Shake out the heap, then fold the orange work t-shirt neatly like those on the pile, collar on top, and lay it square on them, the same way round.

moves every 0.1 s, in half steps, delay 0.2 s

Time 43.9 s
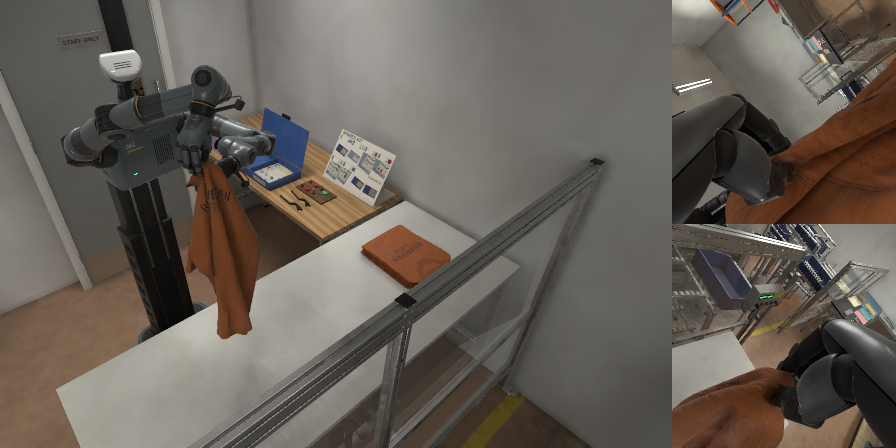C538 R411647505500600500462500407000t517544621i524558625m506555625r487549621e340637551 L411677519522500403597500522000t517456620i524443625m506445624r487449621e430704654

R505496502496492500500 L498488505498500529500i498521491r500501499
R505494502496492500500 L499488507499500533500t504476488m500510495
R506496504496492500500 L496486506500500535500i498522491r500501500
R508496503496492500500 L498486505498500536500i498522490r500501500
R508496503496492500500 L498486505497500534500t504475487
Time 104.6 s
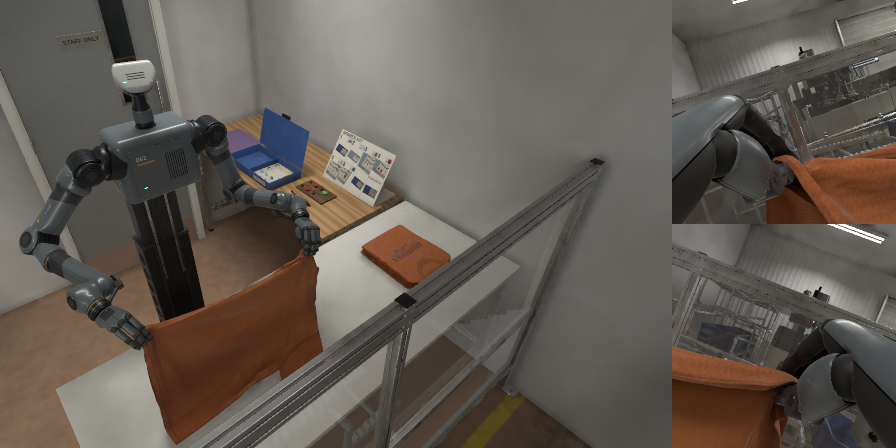C538 R367754451566571475548434442000t518547620i524558625m506555624r487551621e257736537 L476754544507568427451566557000t516456621i524444626m506447625r487452621e396756650

R469542538504498505500 L468542540504500505500e462498534
R469542538506500504500 L469540540506500504500e465496535
R467542539506500504500 L469542538506500504500
R468540536504500505500 L468542536504500505500
R469542538504500505500 L469542538504500505500
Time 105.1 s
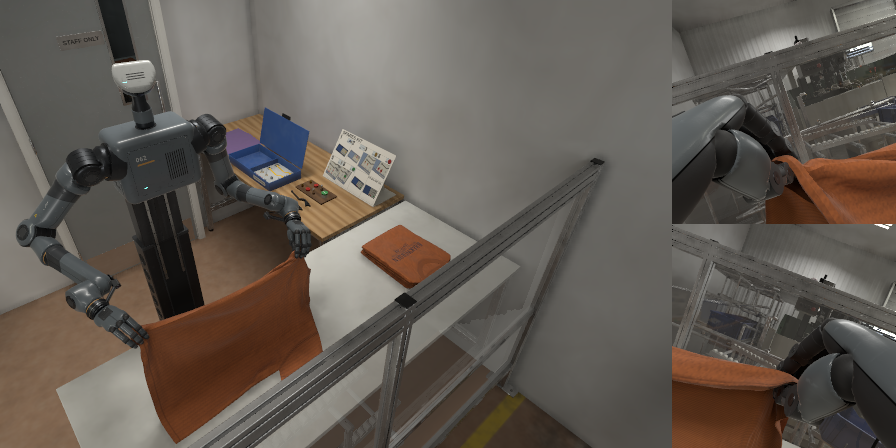C538 R359764460564574478551438440000t518547620i524558625m506555624r487551621e251735544 L468764554505571430449562559000t516456621i524444626m506447625r487452621e387756658

R469542538506500504500 L469540538504502505500
R469540538506500504500 L469540538506502504500
R470532535507500506500 L470534535507500506500
R469526533508500508500 L470526535508500508500
R471522533508500508500 L471522534510500509500
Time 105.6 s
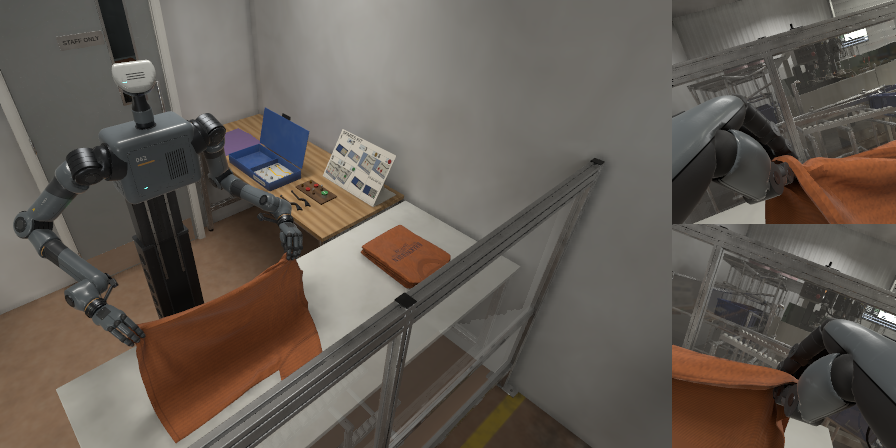C538 R349776471561578482554444437000t518547620i524558625m506555624r487551621e244732554 L458776565502575434446557563000t516456621i524444626m506447625r487452621e378752669

R471522534510500507500 L471522534510500509500
R471522534510500507500 L471522534508500508500e470488517
R470520535510498509500 L471522534508500508500
R470520535510498509500 L471522534510500507500
R471522533508500508500 L471522533510500507500
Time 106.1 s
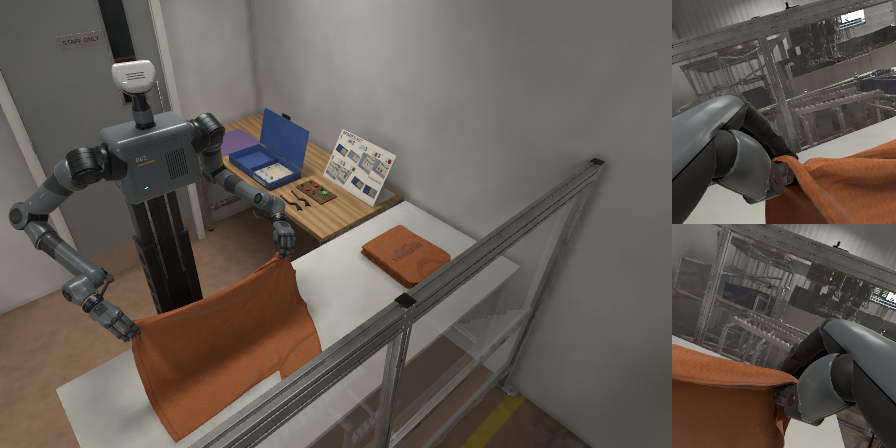C538 R341782481555583489557453433000t518547620i524558625m506555624r487551621e239727559 L450782574496580440442547567000t516456621i524444626m506447625r487452621e370749675

R471524533508500508500 L469522533510500509500
R471522534510500507500 L471522534510502509500
R471522534510500507500 L471522534508502508500
R471522534510500509500 L471522534508500508500
R471522534510500509500 L471522534510500509500
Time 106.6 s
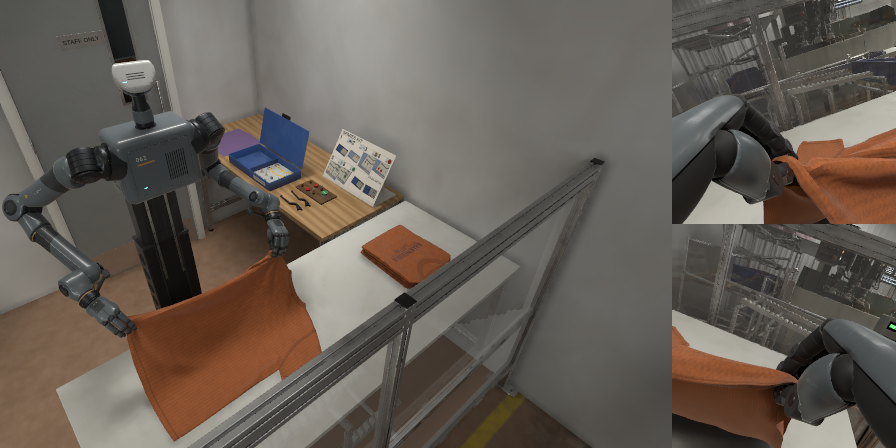C538 R334788489550587495560462430000t518547620i524558625m506555624r487551621e235722563 L443788582491584447440538570000t516456621i524444626m506447625r487452621e365745679

R471522534508500508500 L471522534510500509500e476484510
R470522535508500508500 L471522534508500508500
R472520532510500507500 L472520532508500508500
R482512519 L483512521
L495504509503500501500
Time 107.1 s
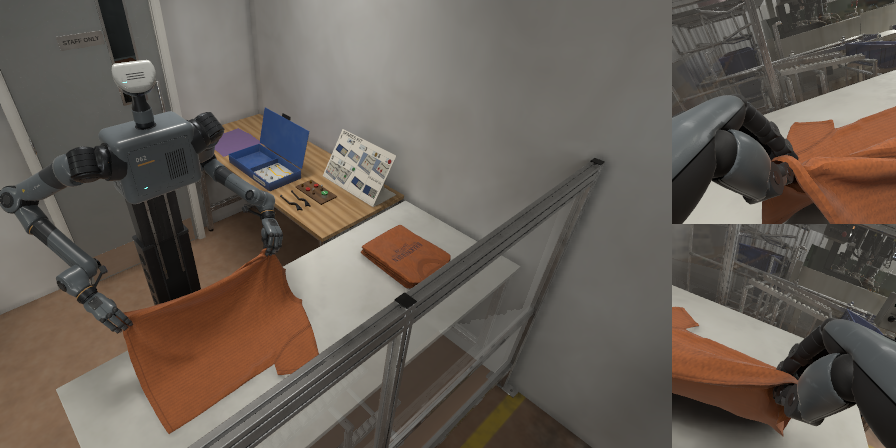C538 R325795499543590503562473427000t518547620i524558625m506555624r487551621e231715568 L434794593484587454437527573000t516456621i524444626m506447625r487452621e358739684

R500500500501500502500
hold
hold
L500500500
hold
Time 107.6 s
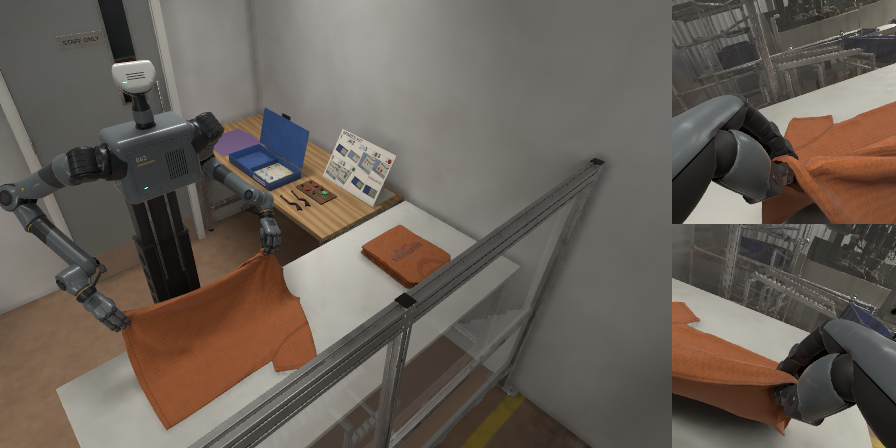C538 R324795500542591504563474426000t518547620i524558625m506555624r487551621e231715568 L433795594483588455437526573000t516456621i524444626m506447625r487452621e358738685

hold
L499502498
hold
hold
hold
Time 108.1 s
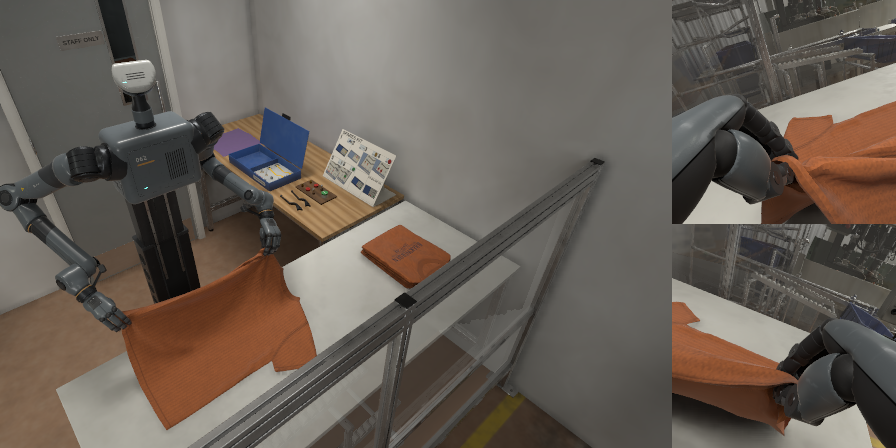C538 R324795500542591504563474426000t518547620i524558625m506555624r487551621e231715568 L433795593483588455437526573000t516456621i524444626m506447625r487452621e358739685

hold
hold
hold
hold
hold
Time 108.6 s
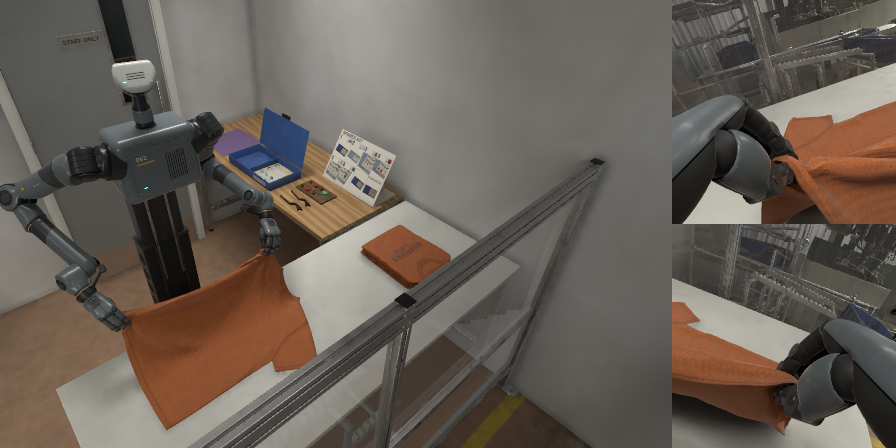C538 R324795500542591504563474426000t518547620i524558625m506555624r487551621e231715568 L433795593483588455437526573000t516456621i524444626m506447625r487452621e358739685

hold
hold
hold
hold
hold
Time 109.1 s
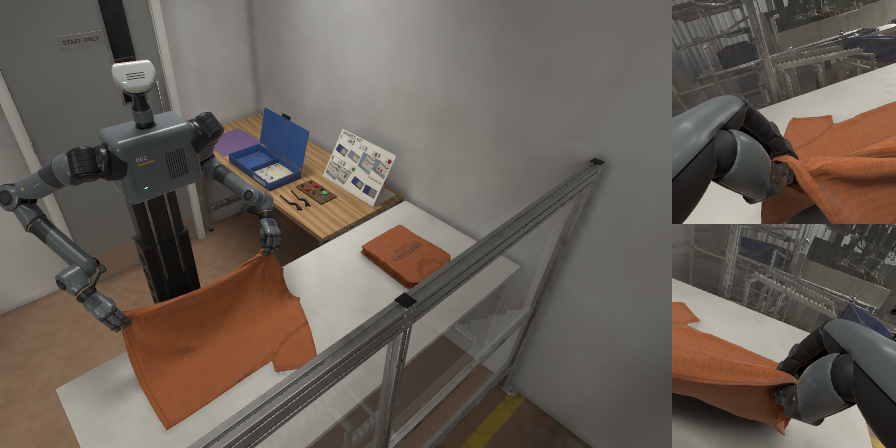C538 R324795500542591504563474426000t518547620i524558625m506555624r487551621e231715568 L433795593483588455437526573000t516456621i524444626m506447625r487452621e358739685

hold
hold
hold
R503496497 L503496497
R517478479496500495500 L518478481497500497500
R532458460490500493500 L535458461492500492500e533516494
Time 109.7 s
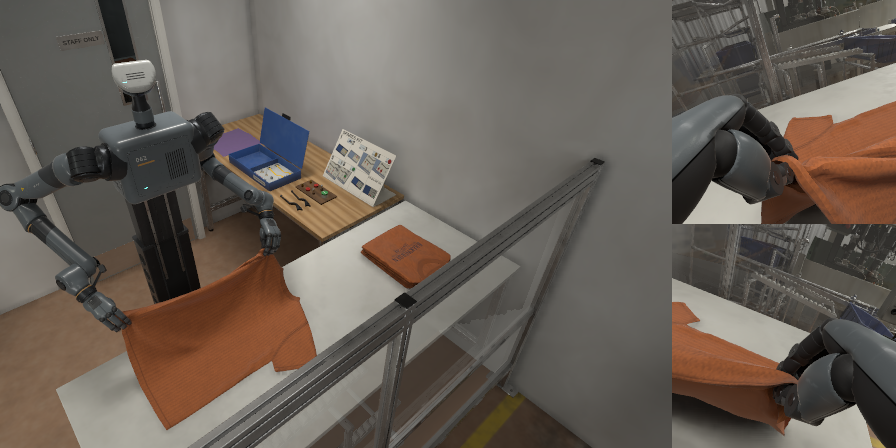C538 R324795500542591504563474426000t518547620i524558625m506555624r487551621e231715568 L433795593483588455437526573000t516456621i524444626m506447625r487452621e358739684

R542448451490500491500 L542448451490500491500e548516499
R544448450490500491500 L544446450490500491500
R542446451490498491500 L544446452490500491500
R540446452490500491500 L543446453490500491500
R539448450490500491500 L540446452490500491500
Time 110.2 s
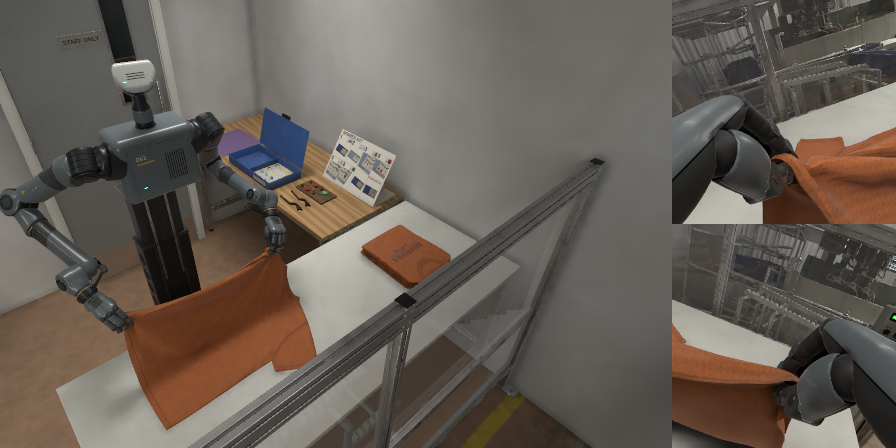C538 R334783489548588497561464429000t518547620i524558625m506555624r487551621e234719562 L443784582489585448439535571000t516456621i524444626m506447625r487452621e368744681

R541448449490500491500 L540446452489500490500
R542448451490500491500 L542448451489500490500
R542448451490500491500 L544448450490500491500
R542448451490500491500 L543448453490500491500e539524454
R540446452490500491500 L543446453490498491500e538520453
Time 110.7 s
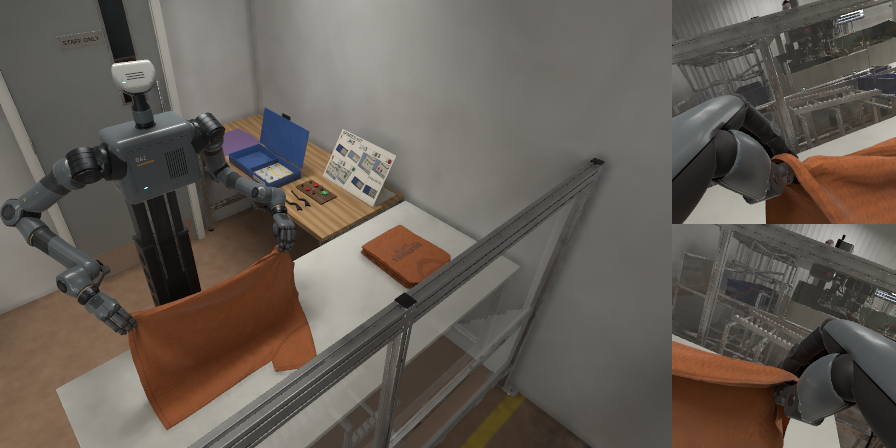C538 R345769476555583489558453433000t518547620i524558625m506555624r487551621e239725553 L454769569495580440443547567000t516456621i524444626m506447625r487452621e379751673

R540446452490500491500 L540446452490498491500e542516455
R539446450490500491500 L540446452490500491500e544512457
R538446453490500491500 L539446454492500492500
R536444458492500492500 L538444457493500494500
R535444461493502494500 L537442460493500494500
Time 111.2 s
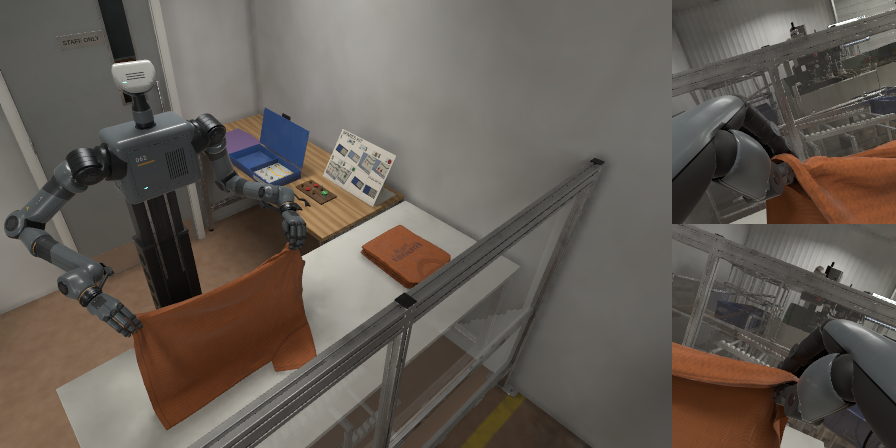C538 R356755462561577482554443438000t518547620i524558625m506555624r487551621e247729542 L465755556501574433447557562000t516456621i524444626m506447625r487452621e390755660

R535442461493502494500 L535442461493500494500
R535442461495500493500 L535442461493498494500
R534442459496500495500 L535442461495498493500
R534442459494500496500 L534442459495500493500
R536442458493500494500 L534444459493500494500
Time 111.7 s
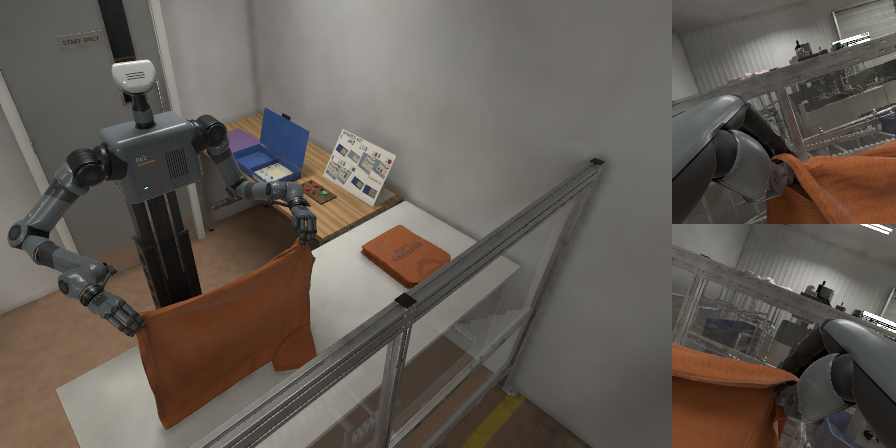C538 R366739451565573478551437441000t518547620i524558625m506555624r487551621e255730530 L475739544505570429449563559000t516456621i524444626m506447625r487452621e403755649

R537444460493500494500 L535444461493500494500
R535442461493500494500 L537442460493500494500
R535440461493500494500 L537440460493500494500
R534442459493500494500 L535442461493500494500e538480448
R534442459493502494500 L534442459493498494500e536478447
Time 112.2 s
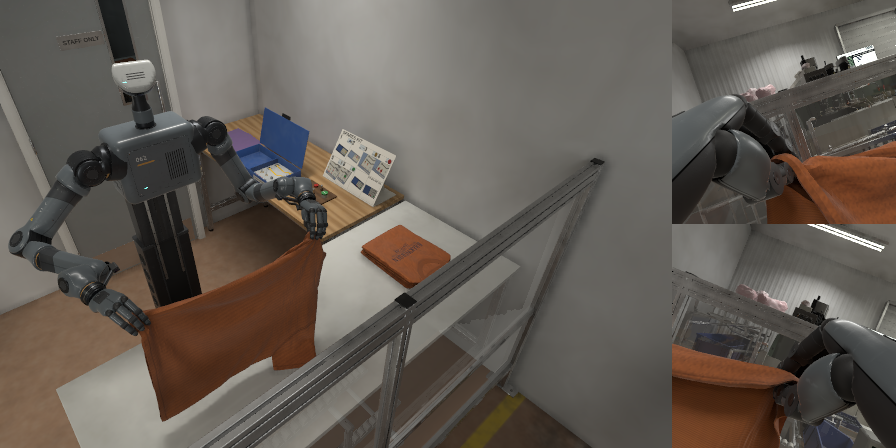C538 R376724439568568474548431445000t518547620i524558625m506555624r487551621e264727518 L485724533508566425453569555000t516456621i524444626m506447625r487452621e416750637

R534442459493502494500 L534442459493498494500e538472453
R534442459493500494500 L534442459493500494500e540468456
R534442459493500494500 L535442461493500494500
R535442461495500493500 L535442461495500493500
R535442461495500493500 L535442461495498493500
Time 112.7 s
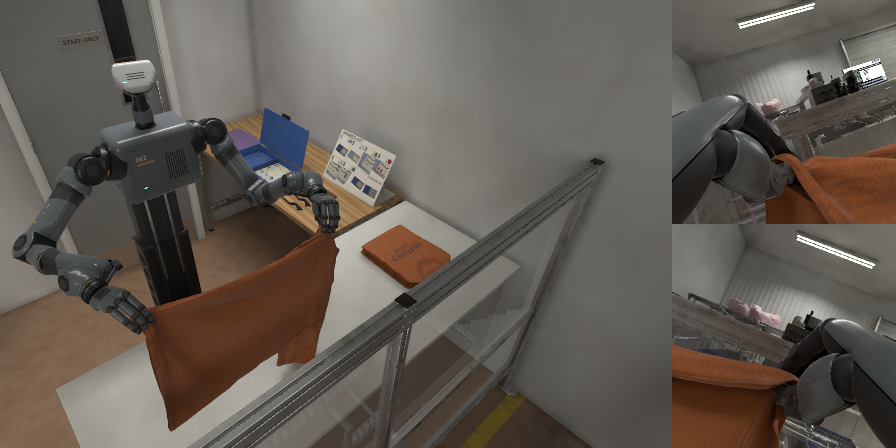C538 R386708428571563470544426450000t518547620i524558625m506555624r487551621e275721508 L495708521511561421456574551000t516456621i524444626m506447625r487452621e427742624

R534442459493500494500 L535442461493498494500
R532446460493500494500 L535446461493500494500
R529462466494502496500 L530462465494500496500
R523482472497502497500 L525482472497500497500
R515494485 L513494485
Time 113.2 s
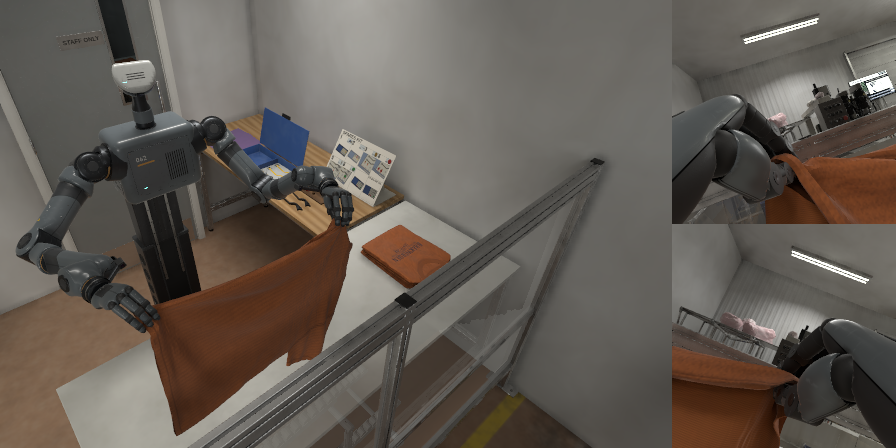C538 R396693417575558467540421454000t518547620i524558625m506555624r487551621e287712499 L505693510514556418460579547000t516456621i524444626m506447625r487452621e435731614

L504496498499498498500
hold
hold
hold
hold
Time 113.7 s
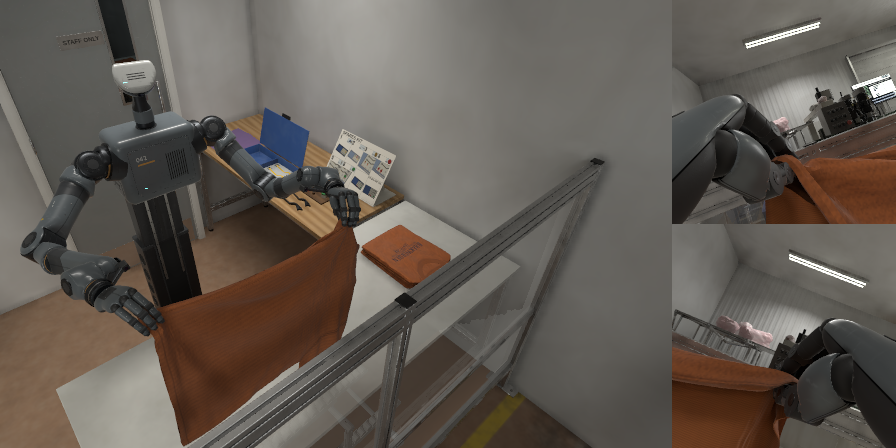C538 R398692414575557466539420454000t518547620i524558625m506555624r487551621e289711498 L507692507515555418461580546000t516456621i524444626m506447625r487452621e436729612

hold
R500500500
hold
hold
hold
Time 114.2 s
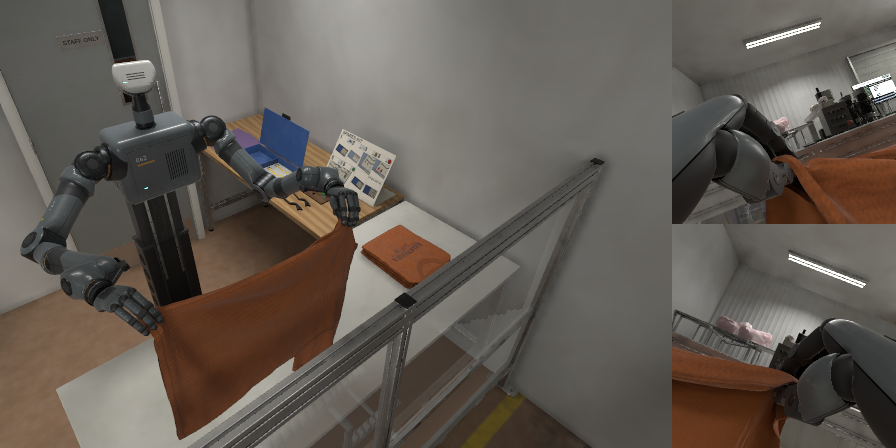C538 R398692414575557466539420454000t518547620i524558625m506555624r487551621e289711498 L507692507515555418461580546000t516456621i524444626m506447625r487452621e436729612

hold
R500500500
hold
R505498496497500499500 L505498496497500499500
R512494484497500497500 L514494483
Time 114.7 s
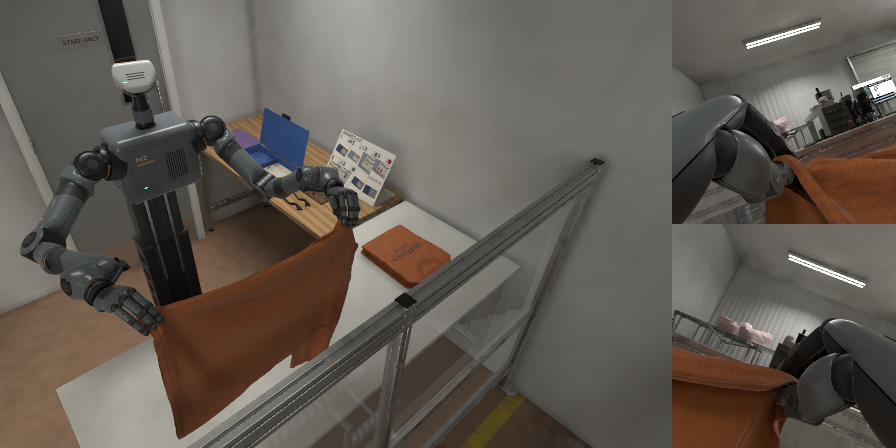C538 R398692414575557466539420454000t518547620i524558625m506555624r487551621e289711498 L507692507515555418461580546000t516456621i524444626m506447625r487452621e436729612

R522492475497500497500 L522492475497500497500
R527492471497500497500 L527494471497500497500
R527494471497500497500 L527494471497500497500
R525492472497500497500 L525492472497500497500
R523492472497500497500 L524490474496500495500
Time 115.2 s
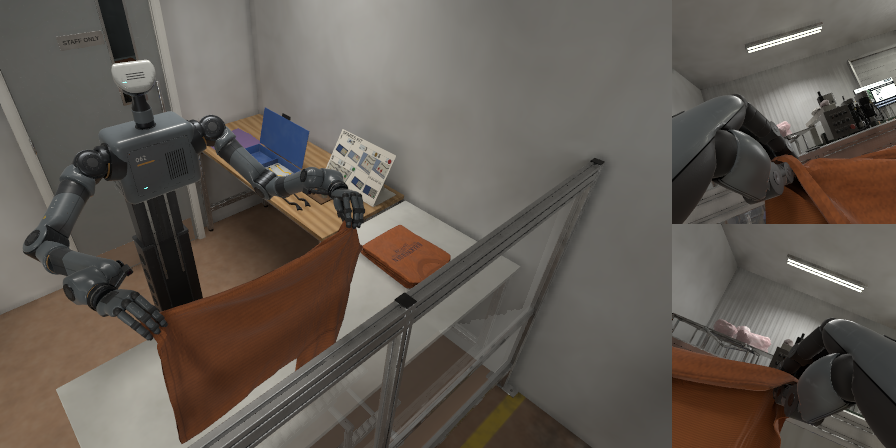C538 R402691409576554464538418456000t518547620i524558625m506555624r487551621e294708496 L511691503516553417462581544000t516456621i524444626m506447625r487452621e438725609

R524492474497500497500 L524490474
R525494474498500496500 L524490474497500497500
R522494471498500496500 L523492472497500497500
R513494470497502497500 L521498478497498497500
R504508483 L510510489
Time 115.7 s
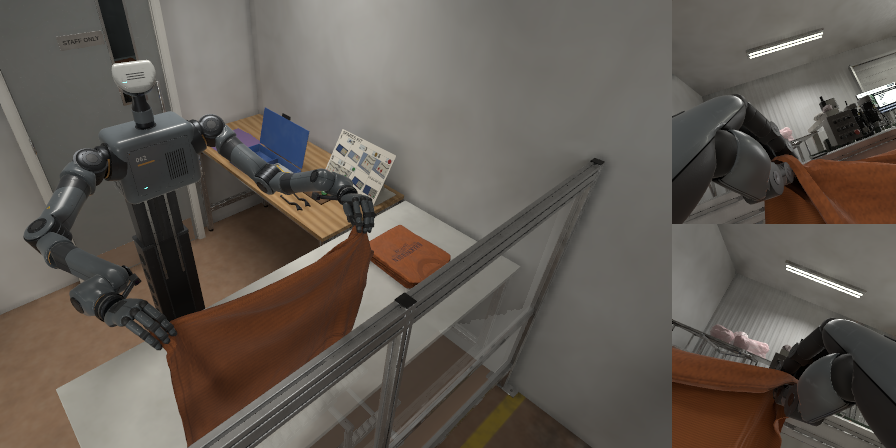C538 R411689401578551463535416459000t518547620i524558625m506555624r487551621e304688492 L519688494517549415465584541000t516456621i524444626m506447625r487452621e442713602

R502526499 L501520497
R499526503 L496522502
R499526503 L496522502
R498526501 L499526503
R500526500 L501528502
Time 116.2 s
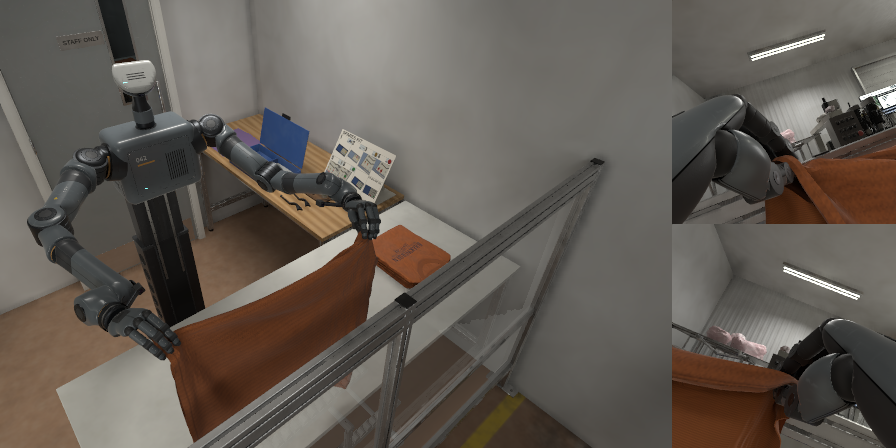C538 R412692398578550462534415460000t518547620i524558625m506555624r487551621e307687492 L521692491518548414465585540000t516456621i524444626m506447625r487452621e442712601

R501526502 L501526502
R498528505 L499524503
R490526511 L490524513
R482526519e468516501 L483524521
R480524524501500502500e461518502 L480526524501502502500
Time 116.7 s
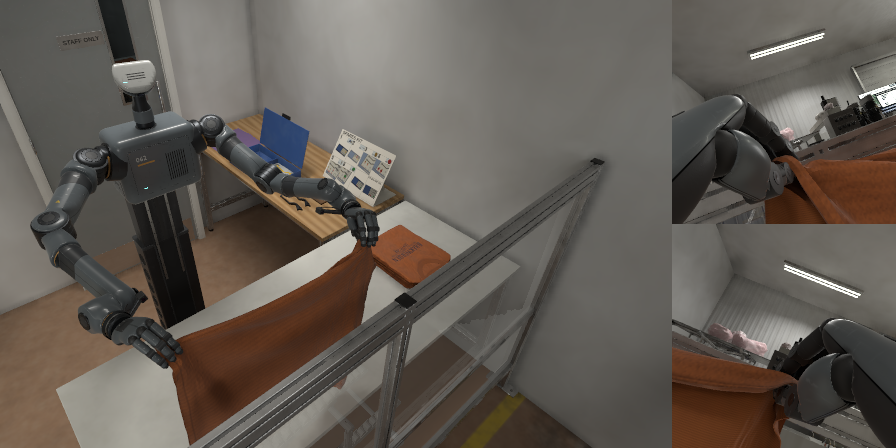C538 R412700398578550462535415460000t518547620i524558625m506555624r487551621e306692492 L521700492518548414465585540000t516456621i524444626m506447625r487452621e441716603

R480522524e464522503 L479526522
R480526524503498501500e462524508 L481526521503500501500
R482526523 L481526521
R482526523501500502500 L481528521
R482526523501500502500 L481528521501500502500
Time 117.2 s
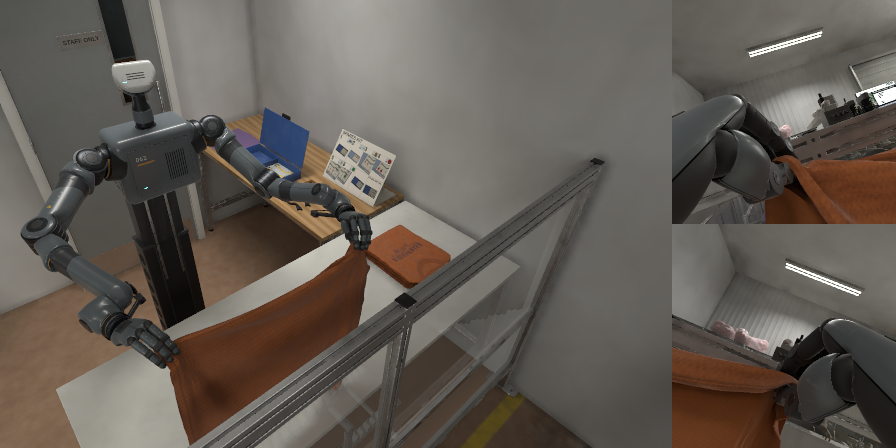C538 R407707404578551463535416459000t518547620i524558625m506555624r487551621e296698493 L516707498517550415464584542000t516456621i524444626m506447625r487452621e438726609

R480526524503500501500 L482524523
R478528525503500501500 L480526524501500502500
R473534529 L476536530503500501500
R471540534502498504500 L471542534
R469544538 L470544535501500502500
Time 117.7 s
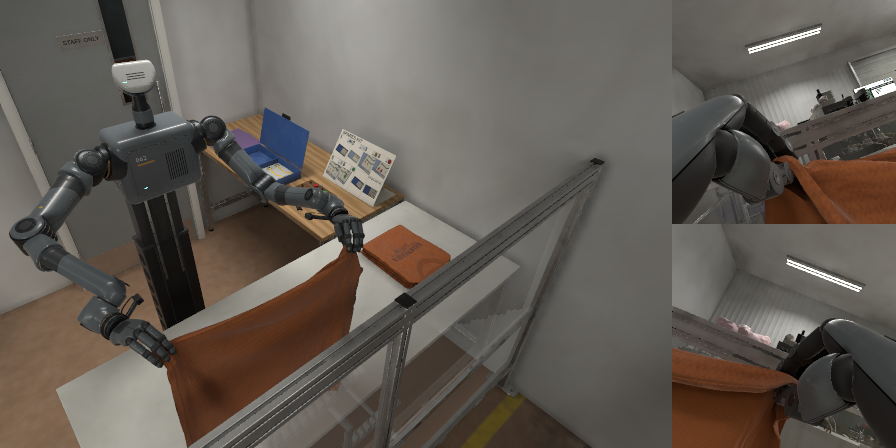C538 R401715410577552463536417458000t518547620i524558625m506555624r487551621e287697494 L510715504517551416463583542000t516456621i524444626m506447625r487452621e433735616

R469544538503500501500e462510512 L468544536501500502500
R470546535503500501500 L468544536
R470542535 L470544535503502501500
R470542535503500501500 L470544535e469528533
R472538532 L474540531501500502500e469524529
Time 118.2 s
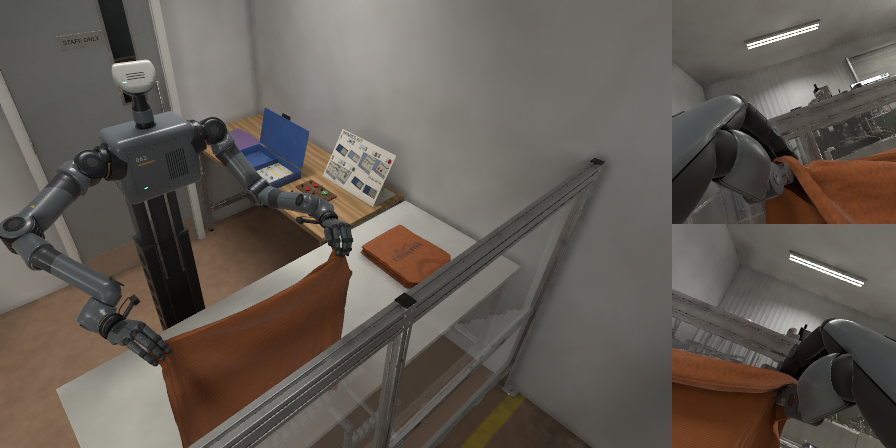C538 R394726418576554464538418456000t518547620i524558625m506555624r487551621e279698497 L503726512517552416462582543000t516456621i524444626m506447625r487452621e426743624

R485522520 L484522518501500502500
hold
R502500499
hold
L503500501
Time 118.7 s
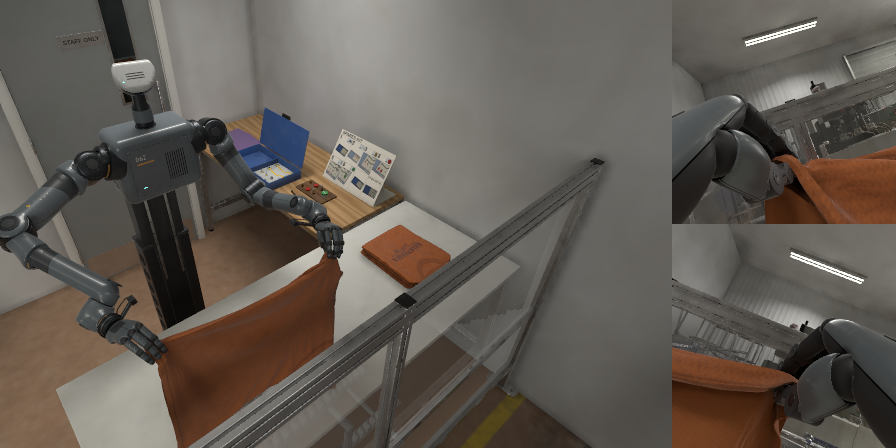C538 R389733425576555464538419456000t518547620i524558625m506555624r487551621e274699499 L497733518516553417462581545000t516456621i524444626m506447625r487452621e421747630

hold
hold
R498496501
hold
hold
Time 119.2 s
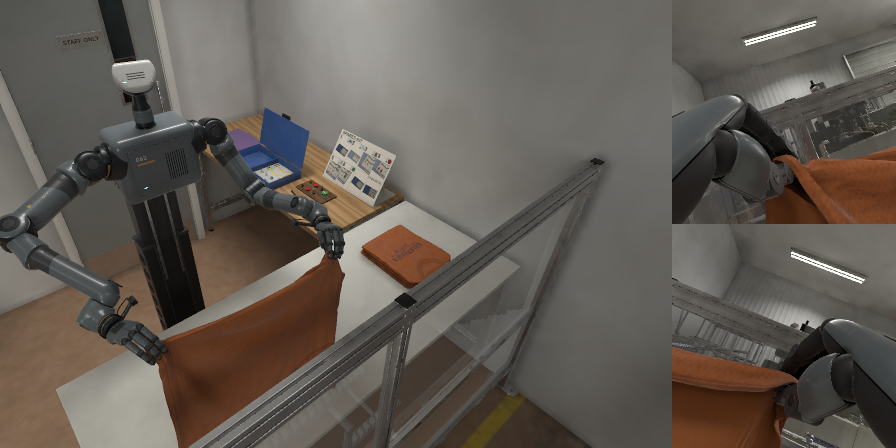C538 R389734425576555465538419456000t518547620i524558625m506555624r487551621e274699499 L498734518516553417462581545000t516456621i524444626m506447625r487452621e421747630

hold
hold
hold
hold
R497502503 L497502503
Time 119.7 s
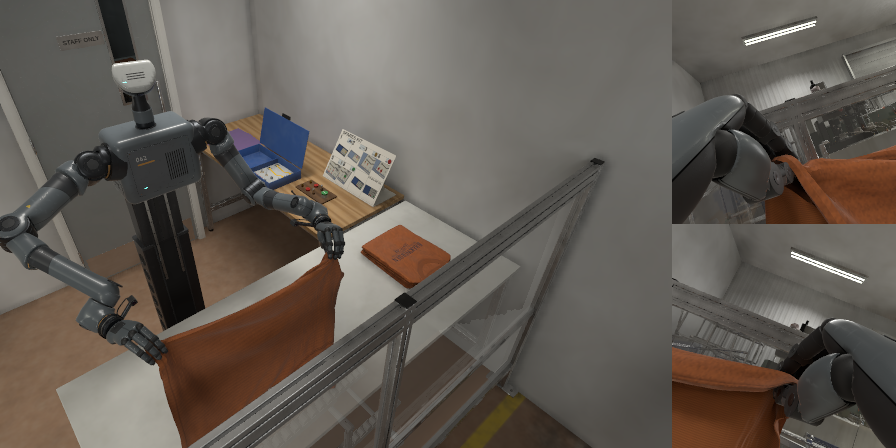C538 R389733424576555465538419456000t518547620i524558625m506555624r487551621e274699499 L498734518516553417462581545000t516456621i524444626m506447625r487452621e421747630

R485518515501500502500 L487518515
R473536529 L475536528501500502500
R468544536503500501500 L468544536
R469542538 L467542539501500502500
R469542538503500501500 L469544538503500501500
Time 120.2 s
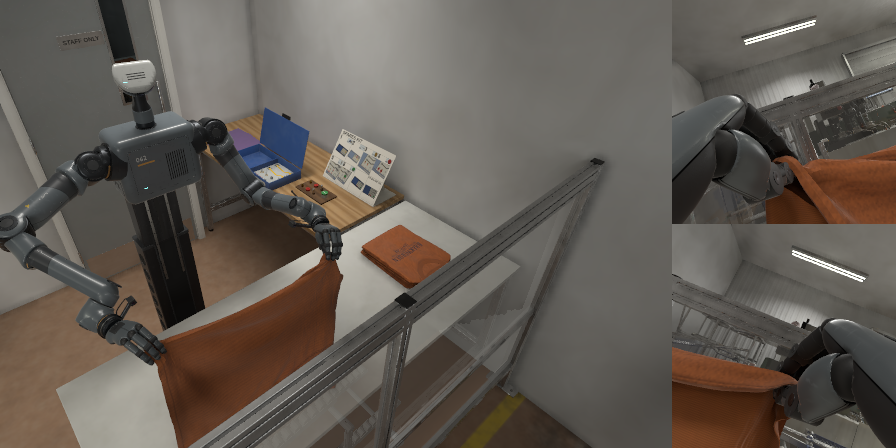C538 R386739428575556465539420455000t518547620i524558625m506555624r487551621e270699501 L495739522515554417461580545000t516456621i524444626m506447625r487452621e417750636

R470546535 L470544535
R471546533501500502500 L471544534503500501500
R470544535 L471544534
R468544536503500501500 L470546535501500502500
R468544536503498503500 L468544536501500502500e473504538
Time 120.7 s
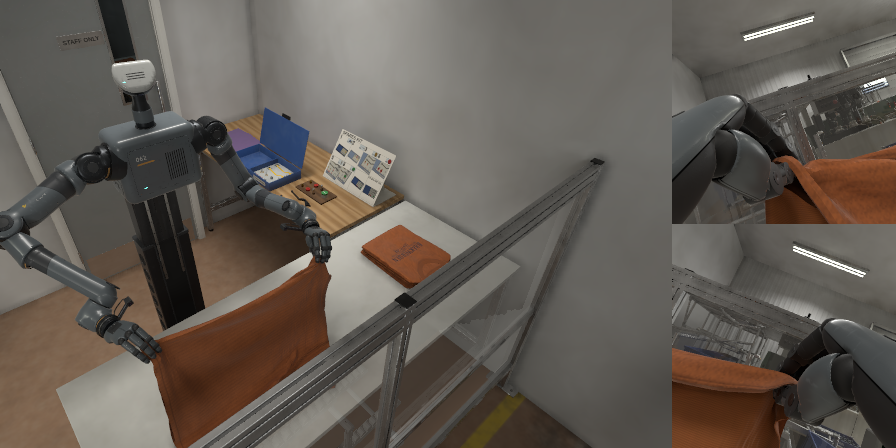C538 R377751438574557466540421454000t518547620i524558625m506555624r487551621e264701505 L486751532515556418460579546000t516456621i524444626m506447625r487452621e409753647

R470544535 L470544537503502503500e472504536
R470544535501500502500 L471544534
R470546535 L471546534
R470544535503500501500 L470544535501500502500
R470544535 L470542535
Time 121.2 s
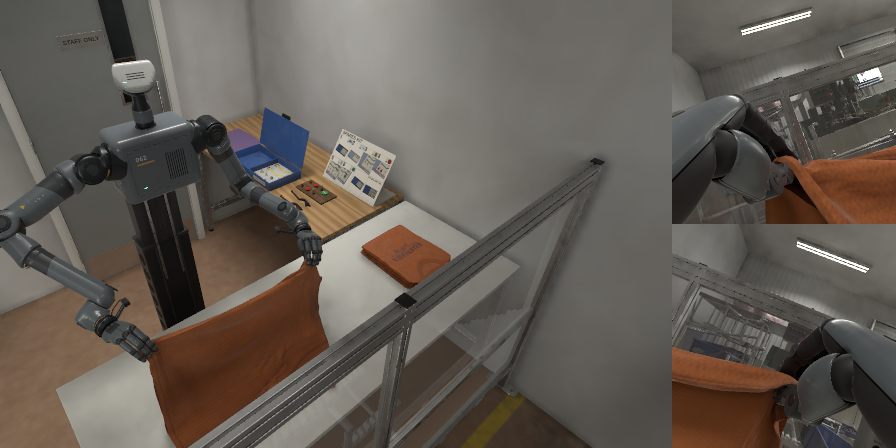C538 R369763447573559467541422453000t518547620i524558625m506555624r487551621e259703508 L478763541514557419459578548000t516456621i524444626m506447625r487452621e402754657

R469542533503500501500e492504508 L470542535503500501500
R471536533 L471536534503500501500
R472530532503500501500 L472530532503500503500
R474528531503500503500 L474528531
R473524529 L474526531
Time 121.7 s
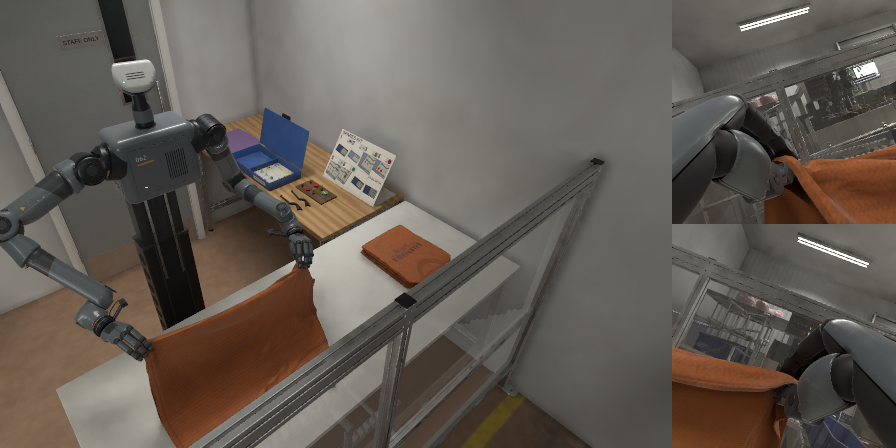C538 R362773456573560468542423452000t518547620i524558625m506555624r487551621e257704511 L471773549514558420458577549000t516456621i524444626m506447625r487452621e394754662

R474524531501500502500 L474524531503500501500
R474526531503500503500 L474524531503500503500
R472526530 L474526531
R472526530503500501500 L474526531501502502500
R474524531503500501500 L474526531503502501500
